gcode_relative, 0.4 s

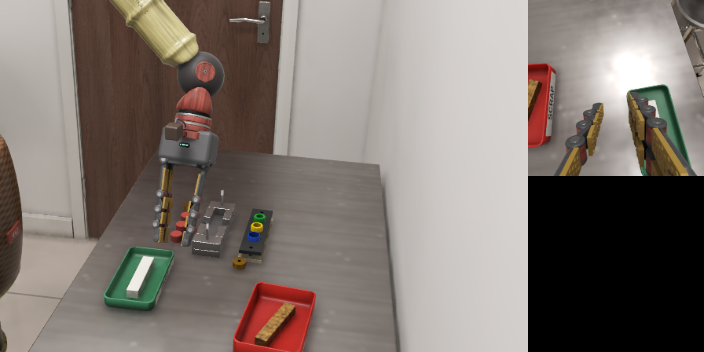R 611 -237 134, -7 -50 -86, -99 15 -1, 33. Camera 821 -1221 747, -6 89 -45, 99 9 5

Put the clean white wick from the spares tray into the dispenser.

G91 G1 X-58.8 Y23.8 Z-28.8 A0.4 B-0.1 C4.7 S33.4
